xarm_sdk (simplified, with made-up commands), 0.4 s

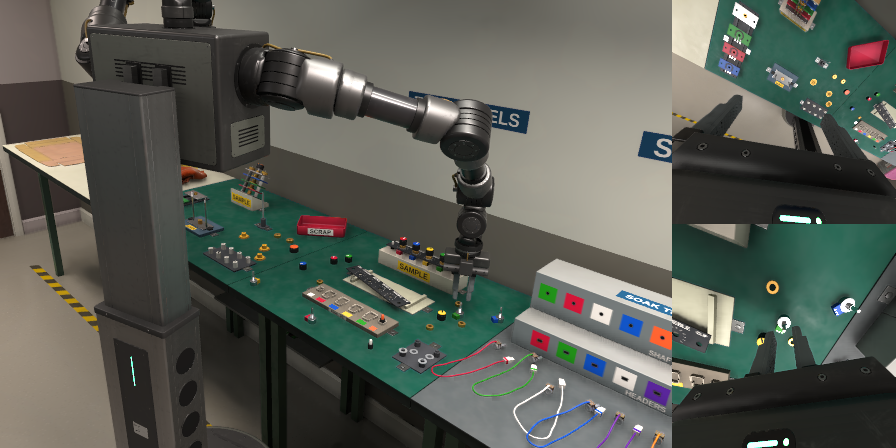R 390 -591 66, 0 0 -100, 25 -97 0, 23. L 565 386 521, 0 0 -100, 0 -100 0, 110. Base. Camera -901 -885 778, 82 43 -38, 47 -88 3
right.set_servo_cartesian([390.0, -591.3, 65.9, -179.9, 0.2, 14.6])
right.set_gripper_position(181)
left.set_servo_cartesian([564.6, 386.0, 520.8, 180.0, 0.0, 0.0])
left.set_gripper_position(850)
base.move(0.0, 0.0, 0.0)

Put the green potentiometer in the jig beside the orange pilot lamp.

right.set_servo_cartesian([390.2, -591.6, 64.1, -180.1, -0.2, 14.2])
left.set_servo_cartesian([564.2, 386.2, 520.8, 180.0, 0.0, 0.0])
base.move(-0.1, 0.0, 0.0)
